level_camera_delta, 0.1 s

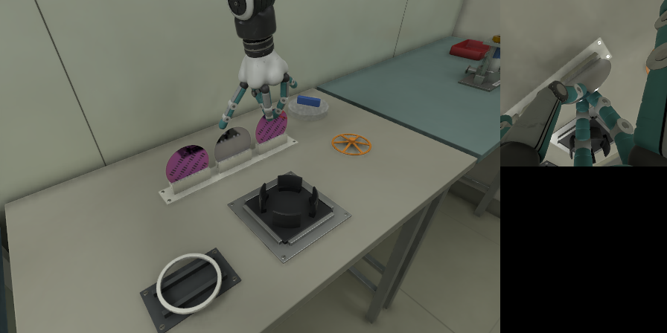R 33 335 632, 14 98 10, 58 0 -81, 1, tips 0 -7 146, 109 -35 133, 6 6 148, -6 6 148, -109 -35 133. Base. Camera 440, -2 62 79, 100 4 0

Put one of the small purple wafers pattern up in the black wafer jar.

R501473498499501500499t500502499i495501503m496497497r504497497l505501503
